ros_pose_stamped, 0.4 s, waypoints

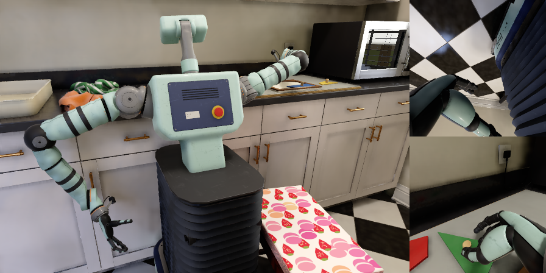R 570 -638 967, 54 51 -67, 63 -78 -9, 16, tips 17 21 105, 17 68 106, 5 31 89. L -40 306 522, -59 -81 -4, 37 -31 87, 81, tips 13 10 103, 18 -89 104, 3 -89 105. Base. Camera -840 304 1201, 87 -32 -37, -35 -94 0
right_pose: {position: {x: 0.5705, y: -0.6380, z: 0.9673}, orientation: {x: -0.868, y: -0.288, z: -0.367, w: 0.171}}
right_gripper: {position: 0.0161}
right_thumb: {thumb_x: 0.0173, thumb_y: 0.0210, thumb_z: 0.1046}
right_index: {index_x: 0.0174, index_y: 0.0678, index_z: 0.1055}
right_middle: {middle_x: 0.0046, middle_y: 0.0314, middle_z: 0.0893}
left_pose: {position: {x: -0.0404, y: 0.3057, z: 0.5218}, orientation: {x: 0.719, y: -0.043, z: -0.373, w: 0.585}}
left_gripper: {position: 0.0806}
left_thumb: {thumb_x: 0.0127, thumb_y: 0.0103, thumb_z: 0.1033}
left_index: {index_x: 0.0178, index_y: -0.0890, index_z: 0.1043}
left_middle: {middle_x: 0.0034, middle_y: -0.0895, middle_z: 0.1053}
base: {forward: 0.0000, left: 0.0000, turn_left: 0.000}

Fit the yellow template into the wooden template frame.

right_pose: {position: {x: 0.4955, y: -0.7453, z: 0.9794}, orientation: {x: -0.909, y: -0.085, z: -0.401, w: 0.079}}
right_gripper: {position: 0.0158}
right_thumb: {thumb_x: 0.0171, thumb_y: 0.0211, thumb_z: 0.1046}
right_index: {index_x: 0.0174, index_y: 0.0681, index_z: 0.1055}
right_middle: {middle_x: 0.0046, middle_y: 0.0314, middle_z: 0.0895}
base: {forward: -0.0001, left: 0.0000, turn_left: 0.000}
